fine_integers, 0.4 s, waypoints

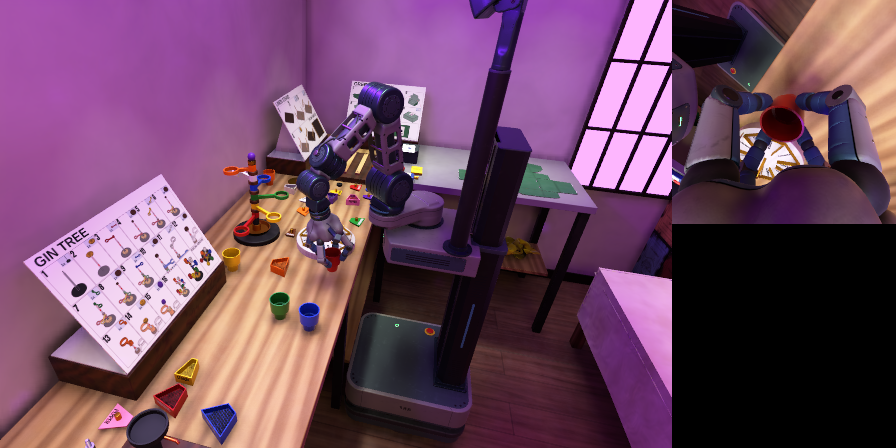R 315 273 89, -20 -17 -97, 98 -11 -18, 47, tips 0 -33 156, 34 0 156, 0 33 156, -32 0 156. Base. Camera 102 1253 802, 18 -84 -51, -97 -23 4
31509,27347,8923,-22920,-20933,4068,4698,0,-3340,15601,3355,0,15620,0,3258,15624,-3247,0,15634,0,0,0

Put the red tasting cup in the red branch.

40443,25293,12816,-23421,-20308,4089,3198,0,-2147,15186,1206,0,14719,0,1177,14655,-1151,0,14736,9,0,-1
